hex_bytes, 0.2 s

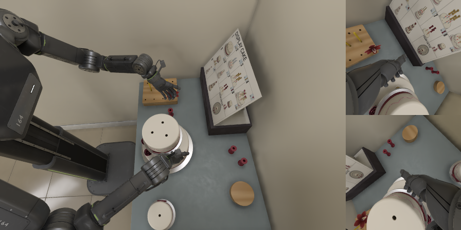R -45 681 210, -3 43 90, 42 82 -38, 0, tips 54 80 67, 19 67 88, 4 71 93, -11 66 89, -26 58 76. L -48 657 425, 44 37 -82, -29 -80 -52, 0, tips 54 -80 67, 19 -68 88, 4 -71 93, -11 -66 89, -26 -57 77. Base. Camera 953, -6 89 46, 100 7 0

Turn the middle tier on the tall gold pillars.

7408F68808447BB882FFF8008008008008008008008008008008008008008008005D77A78B58A489068BFFF800800800800800800800800800800800800800800800800800800
